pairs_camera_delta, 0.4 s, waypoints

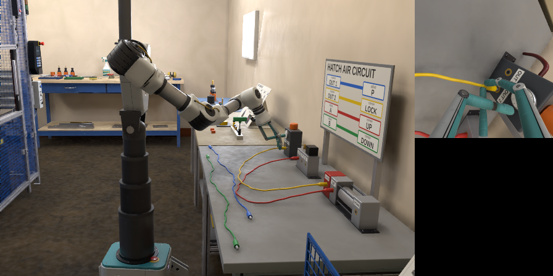R 351 47 1951, 48 84 23, 87 -49 -5, 34, tips 0 53 154, 7 3 200, -8 3 200. Base. Camera 545, 1 -97 -23

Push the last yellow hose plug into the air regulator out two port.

position x=+21 y=-3 z=+1 rotation rx=+0.6 ry=+1.5 rz=-6.2 grip=+15 thumb thumb_x=+0 thumb_y=+0 thumb_z=+1 index index_x=-27 index_y=-3 index_z=-11 middle middle_x=+27 middle_y=-4 middle_z=-11 | base forward=+0 left=+0 turn_left=+0.0
